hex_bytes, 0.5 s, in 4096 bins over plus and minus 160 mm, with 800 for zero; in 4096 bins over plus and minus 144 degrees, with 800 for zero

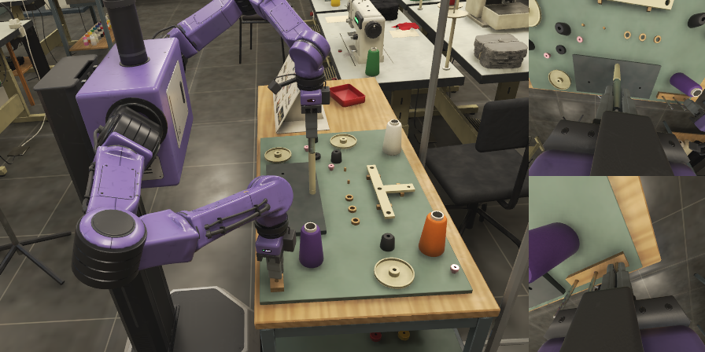R -32 730 686, 0 100 0, -25 0 -97, 7. L 77 561 1001, 0 100 0, -6 0 -100, 17. Base. Camera 1589, -4 57 82, 100 8 0

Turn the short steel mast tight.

800800800800800800FFB8008008007FE80086EFFF800800800
